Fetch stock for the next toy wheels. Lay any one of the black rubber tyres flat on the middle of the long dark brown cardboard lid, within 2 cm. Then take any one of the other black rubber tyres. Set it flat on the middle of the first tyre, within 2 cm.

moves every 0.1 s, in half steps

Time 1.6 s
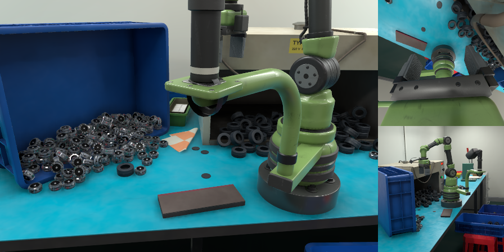C521 R524526437500600500563500578094

R500500500500500500497
R489510494500498500500
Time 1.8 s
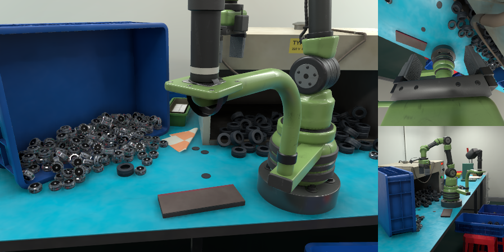C521 R524526437500600500563500578091

R471524486500492500493
R449544474500486500500
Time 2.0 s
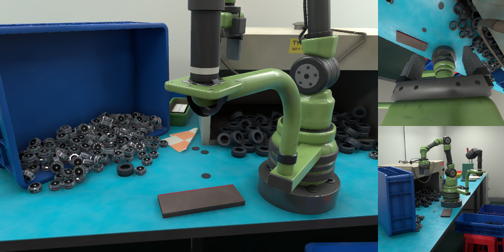C521 R521529436500600500561500579086

R428562466500480500495
R415576461500476500500
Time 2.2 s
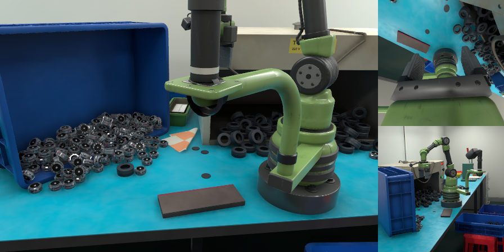C521 R515534433500600500556500583081

R408588462500474500496
R405594467499472501500
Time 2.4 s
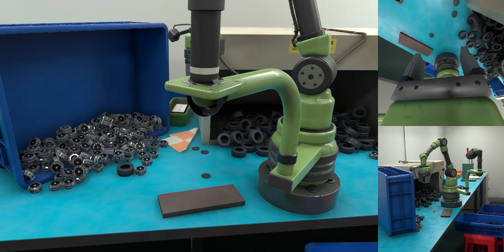C521 R508541430501600500550499587077

R404598472499472501495
R405600476499472501500
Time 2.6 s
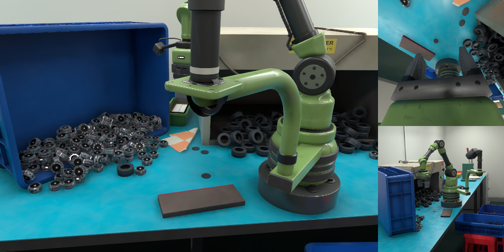C521 R500549428501600500543500591072

R406600477500472503496
R406600477500472503500
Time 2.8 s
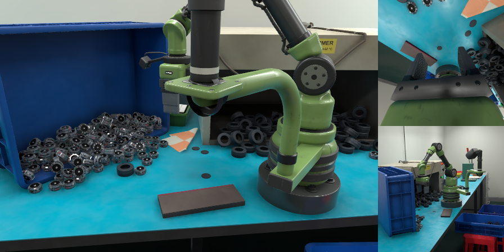C521 R492557426501600500535500594068

R405600476500474503495
R406602475501474501500
